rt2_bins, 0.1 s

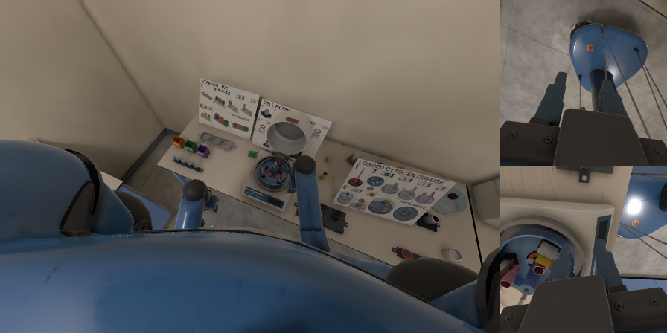R 412 -120 207, 1 0 -100, -100 -5 -1, 30. L 236 223 221, 0 0 -100, 6 -100 0, 44. Base. Camera 93 13 954, 46 10 -88, 20 -98 0

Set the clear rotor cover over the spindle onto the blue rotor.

0 118 122 129 128 129 150 173 128 128 128 128 128 128 136 128 128 128
